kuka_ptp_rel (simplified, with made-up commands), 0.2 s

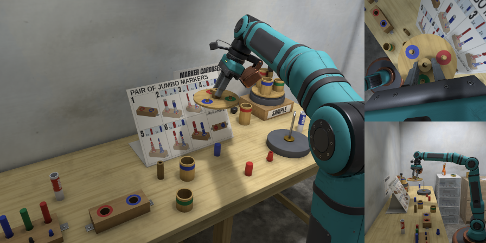R joints 26 4 84 25 91 91, 674 -197 1086, 19 38 -91, 90 -44 0, 31. Camera -35 424 1483, 73 -48 -49, -55 -83 0

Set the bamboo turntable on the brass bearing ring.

PTP_REL {A1 4.59, A2 1.38, A3 -1.49, A4 -0.13, A5 3.05, A6 -6.42}
GRIP(0.0)
